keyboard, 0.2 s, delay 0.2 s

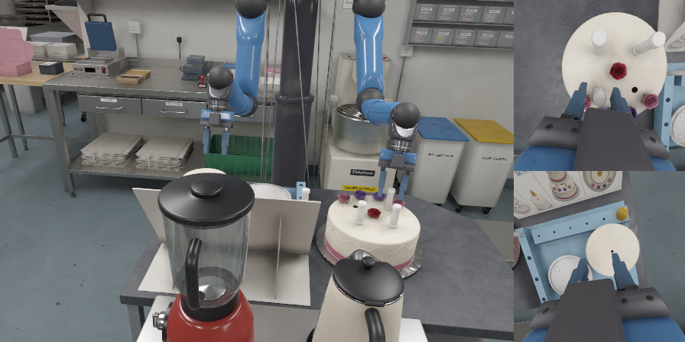R -114 485 1117, -5 93 -36, -99 0 15, 46. L 394 535 959, -12 93 -35, -95 -1 31, 46. Base. Camera 696, 1 44 90, 100 -3 0

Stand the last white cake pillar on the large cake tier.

L> r7 w1
